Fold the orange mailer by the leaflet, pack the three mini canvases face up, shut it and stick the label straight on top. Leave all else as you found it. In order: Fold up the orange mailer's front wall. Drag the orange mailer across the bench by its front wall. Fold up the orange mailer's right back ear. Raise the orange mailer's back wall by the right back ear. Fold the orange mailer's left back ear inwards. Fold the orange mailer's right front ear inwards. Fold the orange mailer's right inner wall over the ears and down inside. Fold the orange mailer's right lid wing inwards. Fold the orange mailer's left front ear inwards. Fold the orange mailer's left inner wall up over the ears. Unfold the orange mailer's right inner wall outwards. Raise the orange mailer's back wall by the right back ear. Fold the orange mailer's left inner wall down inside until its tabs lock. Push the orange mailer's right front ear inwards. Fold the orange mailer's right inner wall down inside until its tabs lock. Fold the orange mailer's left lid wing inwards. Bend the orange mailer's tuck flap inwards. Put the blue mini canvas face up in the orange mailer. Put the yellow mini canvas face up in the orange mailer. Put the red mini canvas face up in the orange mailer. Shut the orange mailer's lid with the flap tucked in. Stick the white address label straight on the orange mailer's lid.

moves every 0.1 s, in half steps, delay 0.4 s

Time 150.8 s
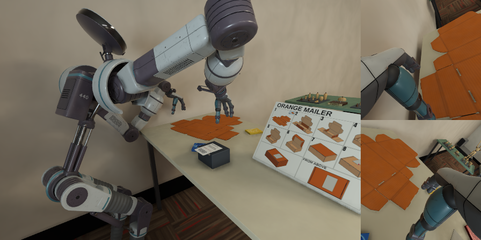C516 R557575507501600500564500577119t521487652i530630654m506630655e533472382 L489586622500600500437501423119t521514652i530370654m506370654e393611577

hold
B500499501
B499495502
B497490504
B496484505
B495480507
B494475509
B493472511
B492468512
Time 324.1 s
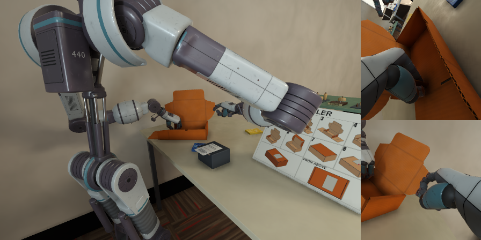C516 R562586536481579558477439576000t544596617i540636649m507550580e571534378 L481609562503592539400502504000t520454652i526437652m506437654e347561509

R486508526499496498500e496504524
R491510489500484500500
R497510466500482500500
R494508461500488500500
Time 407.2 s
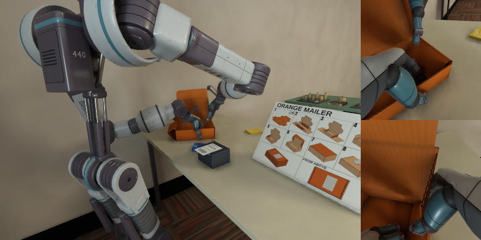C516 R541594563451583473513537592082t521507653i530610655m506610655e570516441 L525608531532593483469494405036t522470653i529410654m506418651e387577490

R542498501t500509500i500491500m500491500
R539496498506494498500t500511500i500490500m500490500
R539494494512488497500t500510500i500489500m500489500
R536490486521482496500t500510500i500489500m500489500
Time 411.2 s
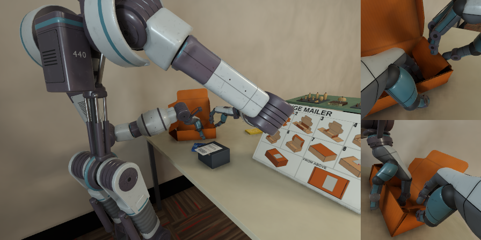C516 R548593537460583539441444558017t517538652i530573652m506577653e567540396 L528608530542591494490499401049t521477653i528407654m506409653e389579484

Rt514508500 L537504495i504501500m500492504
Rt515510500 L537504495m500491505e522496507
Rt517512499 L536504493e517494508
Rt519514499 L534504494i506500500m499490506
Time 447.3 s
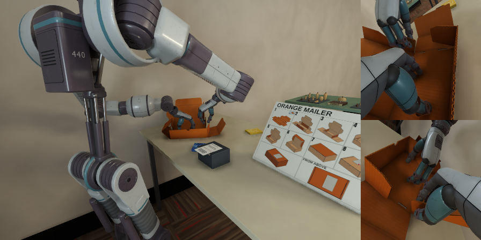C516 R539599570498597523400497506011t521541653i530574655m506569655e558524453 L501609555500600502414501448077t521492653i530393654m506395654e364549530

Rt500505499i500497499m500498499
Rt502517494i499491495m500493496
Rt503528488i499485492m501489494 Lt501496500
Rt504530487i499483492m501488494
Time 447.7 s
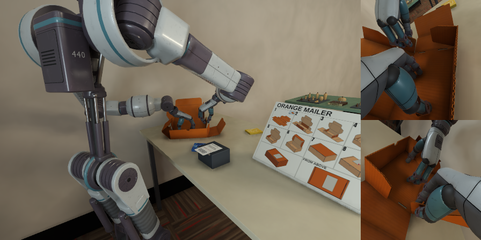C516 R539599570498597523400497506002t521544653i530568655m506566655e558524453 L501609555500600502414501448077t521492653i530394654m506396654e364549530

Rm501488494 Lt501495500
Ri500483492 Lt501496500
hold
hold
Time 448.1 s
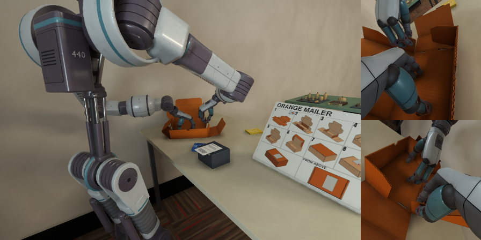C516 R538599570498597523400497505000t521548652i529565653m506566654e558524453 L501609555500600502414501448077t521492653i530394654m506396654e364549530

hold
R501506494501502497500 Lt500497501
R498508487506504494500e521500467
R496512479509506492500
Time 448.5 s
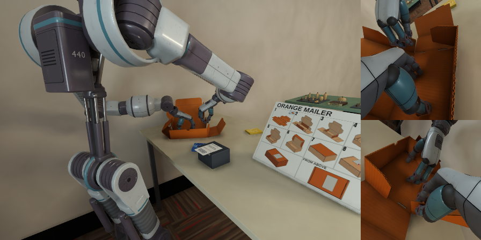C516 R538599570498597523400497505000t522548652i532564653m506565654e558524453 L501610555500600502414501448077t521492653i530394654m506396654e364549530

R495516474510508493500
R492520474510510493500 Lt501496500
R494524476511510495500 Lt501495500
R494526476511512498500
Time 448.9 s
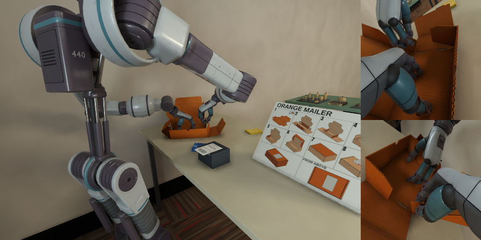C516 R538599569501597526400500507000t522547652i533564653m506565654e560524450 L501609555500600502414501448077t521492653i530394654m506396654e364549530

R495528477509512499500
R497530481507512500500 Lt501496500
R497530485508510502500
R498530487507508503500 Lt501497500
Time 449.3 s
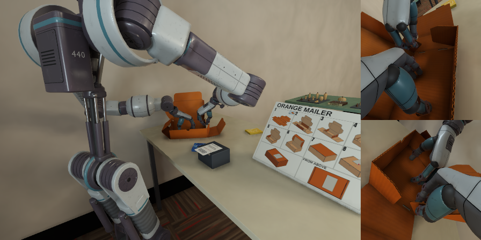C516 R536601564508593535401503514000t521547652i533564653m506565653e565527439 L501609555500600502414501448077t521491653i530393654m506395654e364549530

R499526491504508502500
R501522494502506503500t506529487
R502520499499504503500
hold
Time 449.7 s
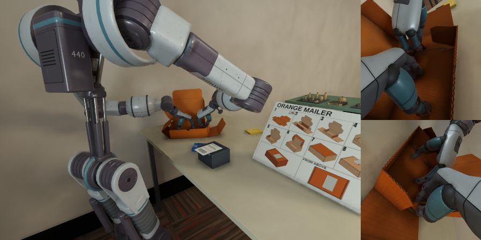C516 R535604561511590542402502521000t520547652i533564653m506565653e567531430 L501610555500600502414501448077t521491652i530393654m506395654e364549530

hold
hold
R503518501
R503524501t507529487
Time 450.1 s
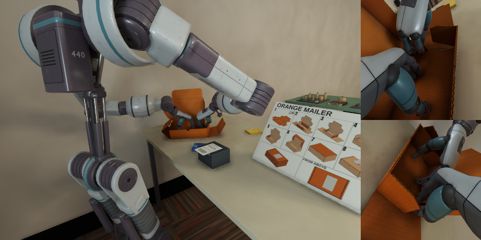C516 R535606560512589545403500524000t520547652i533564653m506565653e567533425 L501610555500600502414501448077t521491652i530393654m506395654e364549530

R504530502
R504532502
R505530504 Li500501500
R506530506 Lt501498501
R506534506t504529488
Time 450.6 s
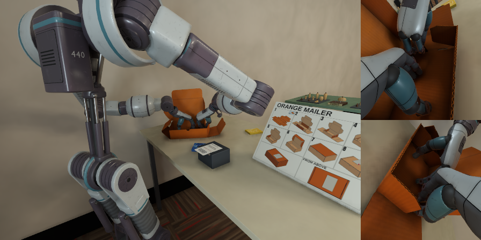C516 R535607560512589545403500524000t521547652i533564653m506565653e567533425 L501610555500600502414501448077t521491652i530393654m506395654e364549530

R506536506
R506536506 L497540499
hold
Lt501498500
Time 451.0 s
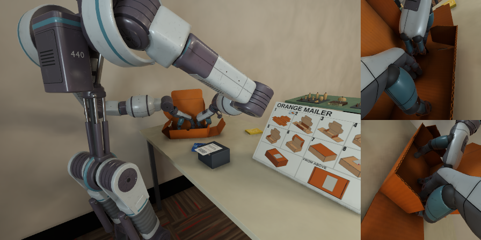C516 R535608560511589545403500525000t521548652i533564653m506565653e566534425 L501609555500600502415501448077t521491653i530393654m506394654e364549530

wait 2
R510514515499500498500 L502500506t501498501
R511514517 L497502502t501500501i500501501m500499501
R510518515 L497486502t501503500i500499500m500499500
R505522508 L494462499t501500500i500501500m500501500
R503526501 L495446496t500499500
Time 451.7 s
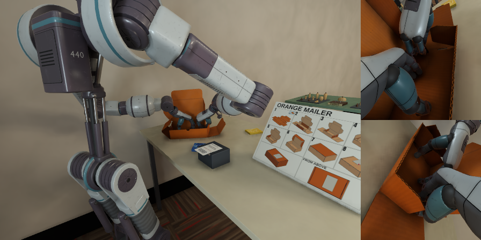C516 R534608559511589544403500525000t520547652i533564653m506565653e566534425 L501610555500600502415501448077t520490652i530392654m505394654e364549530

R502530499 L492448495498498501500
R501534497 L491452494496486498500
R501538497 L490452495493470493500t500502500i500499500m500498500e487504492
R501540497 L484456494492462491500t500505500i500495500m500495500e487512484
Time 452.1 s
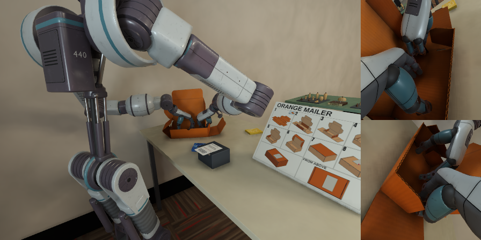C516 R536608562512588545403501524000t520547652i533564653m506565653e566534426 L500605555500600502415501448078t522491653i530393654m505393655e363548531

R501544497 L480456494493460490500t500509500i500492500m500491500e487516480
L473460489493458490500t500511500i500490500m500490500e486520475
L467466486493458493500t500511500i500489500m500489500e482522473
L460474486493458493500t500509500i500491500m500491500e479524468
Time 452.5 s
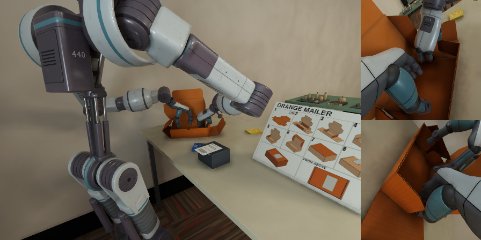C516 R536608562512588546403501524000t520547652i533564653m506565653e565534426 L498593553503600501420503440075t521490653i530394654m505394655e360546531

L454482485495458492500i500495500e474524464
L449492481495458492500e469524460
L448496479493458490500
L448500479492460491500
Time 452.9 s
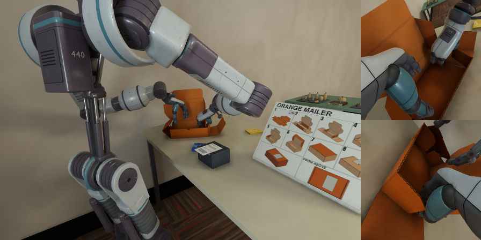C516 R536608562512588546403501525000t519547652i532564653m506565653e565534427 L493583551511599498442505419098t521501653i530383654m505383655e357550527

R502540499 L447500482493460493500
L447500482495458492500
L448500479495458492500
L447506482493458493500e479522454
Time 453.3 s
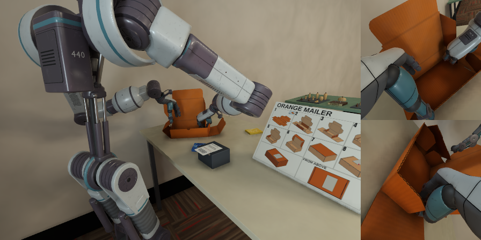C516 R536608562512588546403501525000t519547652i532564653m506565653e565534427 L482579546520598498469504405109t521507653i530377654m505377655e350555518

L448514486493458493500e479518454
L453528497493458493500e482520450
L462540504495460492500e487522447
L471544510496464493500e494520454
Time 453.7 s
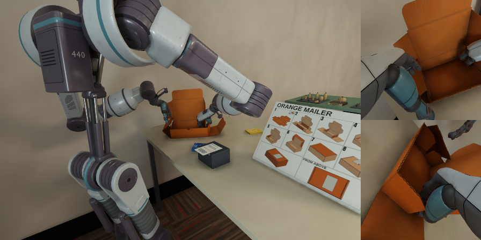C516 R536608562512588545403501525000t519547652i532564653m506565653e565534427 L471578541528596500498501400109t521507653i530378654m505377655e345561508

L481542510495472496500
L489534512496484498500
L493526512
hold
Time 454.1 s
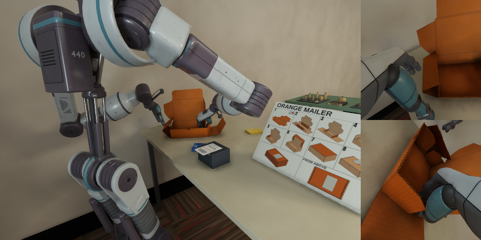C516 R536608562512588545403501525000t519547652i532564653m506565653e565534427 L461582540535594505527495404109t521507653i530378654m505377655e340565498

L501508504
hold
hold
L508518512t500501500
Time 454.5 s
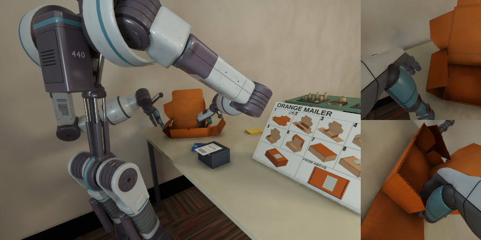C516 R536608562512588545403501525000t519547652i532564653m506565653e565534427 L458588541537593507539492408109t521507653i530378654m505377655e339567493

L512530518499500503500
L512538518
L513538516499498503500
L510542512499498503500e508502497
L511538510e507502500
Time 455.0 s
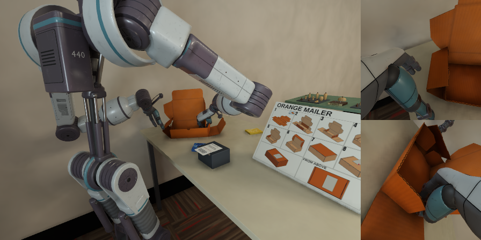C516 R536608562512588545403501525000t519547652i532564653m506565653e565534427 L458590542536593507539492408109t521507653i530378654m505377655e339567493

L518526510498502501500
L528512510
L537500512504496502500
L538498514508490505500t500498500i500501500m500501500
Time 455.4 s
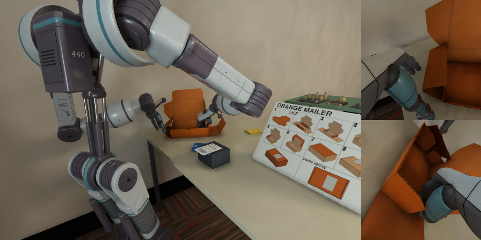C516 R536608562512588545403501525000t519547652i532564653m506565653e565534427 L460597544534594507540493409110t521508653i530378654m505377655e341568492

L532498512508490505500i500502501m501500500
L521500517504492502500t500493501i500505501m500502500
L512502518503494501500t500486502i500510501m500505500
L512502518504498502500t502477503i500515502m500508500
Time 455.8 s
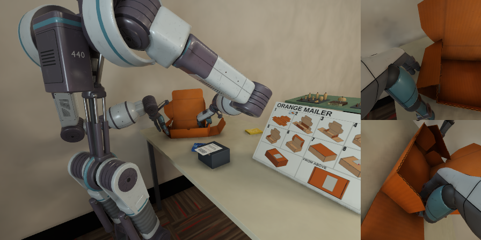C516 R536608562513588545403501525000t519547652i532564653m506565653e565534427 L464600546534594508540493409110t521508653i530378654m505377655e346570493

L516500518505510504500t504473502i500515501m500508500
L524498518508522505500t504485501i500508501m500504500e491482530
L523498516508528505500t504497499i500502499m500502500e480476535
L520500513507528503500t502504499e476478530
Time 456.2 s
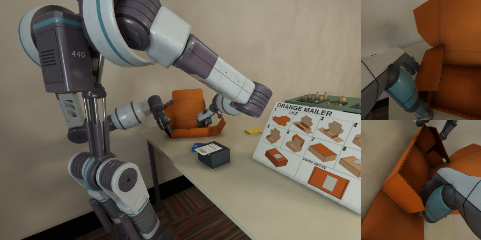C516 R536608562512588545403501525000t519547652i532564653m506565653e565534427 L469599548531594514546498411102t519503654i530383655m506379655e354572493

L517500511503524501500t500503500i501499500
L514500510502518499500t498500501m500499500
Lt498500501i502499501m500498500
L511506502i502499501
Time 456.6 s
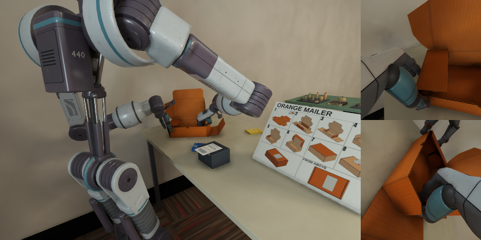C516 R536608562512588546403501525000t520547652i532564653m506564653e565534427 L472598551530594515535504406072t521483655i529395656m506386655e353569498

Lt499501500i502499501m500498500
Lt499500500
Lt500499500
Lt500499500
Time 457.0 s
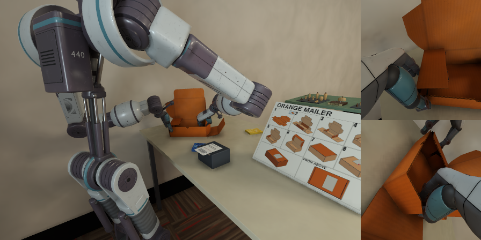C516 R536608562513588546403501525000t520547652i532564653m506563653e565534426 L473597552531594514524506403076t520485656i527393656m506386655e350567501

L508504505497506499500t502517498i505489498m500499500
L501504504497514499500t502518498i504488498
L493504507497522499500t501510499i504493499m500502500
L486504507497524499500t501490501i502505501m500506500
L483502507497526499500t501482501i502510502m500507500
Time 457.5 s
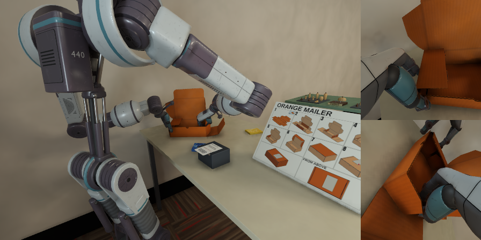C516 R536608562513588546403501525000t520547652i532564653m506564653e565534426 L473598552531594514524506403078t520486656i526391657m506384655e350567501

L483500511497528499500t501476500i501515501m500508499
L485500514496532501500i501513500e444452532
L488500518496534501500t499516498i501494498m500494500e446446538
R499540496 L489502519496534501500t499520498i501490497m500494500
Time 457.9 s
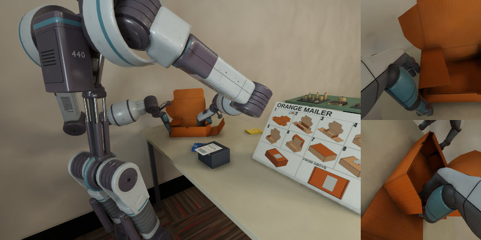C516 R536608562513588546403501525000t520547652i532564653m506564653e565534426 L471598552533594508512504401087t522494655i528385656m506387655e344563503

L494500520497522499500i501489497
L499500520497510499500t500504499i501497499m500502500
L502502518497504499500i500503501m500501500
L503502519497504499500t500492500i500508501m500503500
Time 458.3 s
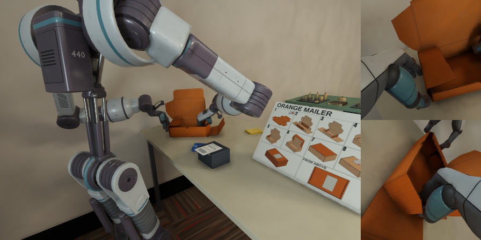C516 R536608562513588546403501525000t520547652i532564653m506564653e565534426 L468597554533595499489503401075t522486655i529392656m506389654e333555509

L505502518t501483500i500514501m500506500
L503502519498502501500t501480500i500514500m500507500
L505504518498500501500t501474497i500519499m500511499
L505502516497498499500t500482497m500511499
